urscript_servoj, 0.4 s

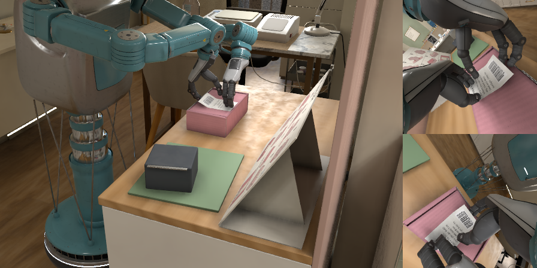R joints 88 10 -83 75 94 -88 -123, 503 8 918, 42 24 -87, -90 -1 -44, 57, tips 15 13 124, 21 79 125, 5 91 123. L joints 69 11 -49 65 75 -77 -47, 570 18 905, 2 -1 -100, -8 100 -1, 28, tips 18 -26 124, 21 -69 125, 4 -70 125. Torso joints 282. Base. Camera 980 -1252 1486, -33 82 -47, 93 38 1
servoj([1.5346, 0.1670, -1.4417, 1.3168, 1.6338, -1.5387, -2.1452]) # right
rq_move(103) # right
set_thumb([0.015, 0.013, 0.124]) # right
set_index([0.021, 0.079, 0.125]) # right
set_middle([0.005, 0.091, 0.123]) # right
servoj([1.2030, 0.1944, -0.8636, 1.1363, 1.3099, -1.3473, -0.8264]) # left
rq_move(181) # left
set_thumb([0.018, -0.026, 0.124]) # left
set_index([0.021, -0.069, 0.125]) # left
set_middle([0.004, -0.070, 0.125]) # left
set_torso([0.282])
set_base([0.000, 0.000, 0.0000])

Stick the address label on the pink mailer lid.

servoj([1.5318, 0.1969, -1.4352, 1.4152, 1.6346, -1.5413, -2.0759]) # right
rq_move(114) # right
set_index([0.021, 0.081, 0.125]) # right
set_middle([0.004, 0.081, 0.125]) # right
servoj([1.1961, 0.1936, -0.8647, 1.1246, 1.3087, -1.3403, -0.8383]) # left
rq_move(166) # left
set_thumb([0.016, -0.024, 0.124]) # left
set_index([0.021, -0.072, 0.125]) # left
set_middle([0.004, -0.072, 0.125]) # left
set_base([0.000, 0.000, 0.0001])
